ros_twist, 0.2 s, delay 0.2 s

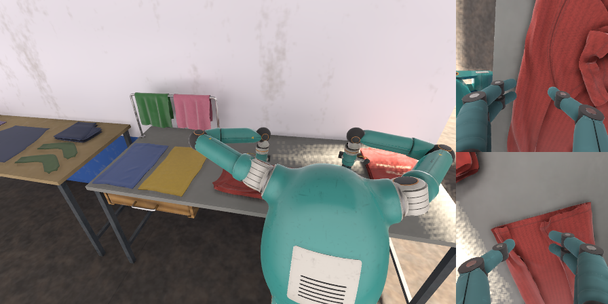R 416 -118 904, 7 0 -100, -97 22 -6, 55, tips 0 -37 145, 12 35 147, -12 35 146. L 304 278 893, -20 1 -98, 96 19 -20, 50, tips 0 35 145, 12 -33 147, -12 -33 147. Base. Camera -616 107 1683, 78 28 -55, 30 -95 -6

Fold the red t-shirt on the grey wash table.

right_twist: {linear: {x: -0.027, y: 0.002, z: 0.000}, angular: {x: 0.02, y: 0.09, z: -0.35}}
right_gripper: {position: 0.055}
right_thumb: {thumb_x: 0.000, thumb_y: 0.000, thumb_z: 0.000}
right_index: {index_x: 0.000, index_y: 0.000, index_z: 0.000}
right_middle: {middle_x: 0.000, middle_y: 0.000, middle_z: 0.000}
left_twist: {linear: {x: 0.084, y: -0.066, z: 0.036}, angular: {x: -0.09, y: -0.17, z: -0.59}}
left_gripper: {position: 0.054}
left_thumb: {thumb_x: 0.000, thumb_y: 0.008, thumb_z: 0.000}
left_index: {index_x: 0.000, index_y: 0.000, index_z: 0.000}
left_middle: {middle_x: 0.000, middle_y: 0.000, middle_z: 0.000}
cmd_vel: {linear: {x: 0.000, y: 0.000}, angular: {z: 0.00}}
